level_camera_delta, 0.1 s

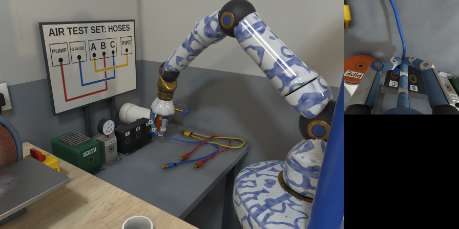R -47 449 980, -16 98 9, -71 -4 -71, 3, tips 0 -9 147, 9 7 146, 0 7 146. Base. Camera 506, 0 36 93, 100 -1 0

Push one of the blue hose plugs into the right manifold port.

R496500503502501503508t500518490i480488486m518483484
